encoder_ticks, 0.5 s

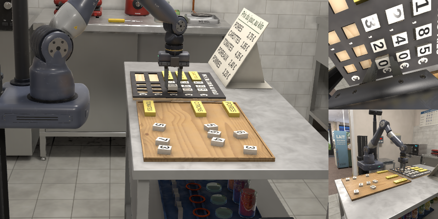R joints -27 44 87 0 49 -64, 476 213 46, 1 1 -100, 100 1 1, 35. Torso joints 534. Base. Camera 266 -1739 594, 9 95 -31, 100 -8 4
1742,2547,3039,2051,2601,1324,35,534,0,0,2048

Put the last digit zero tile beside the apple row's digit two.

1746,2550,3042,2051,2594,1320,26,534,0,0,2048
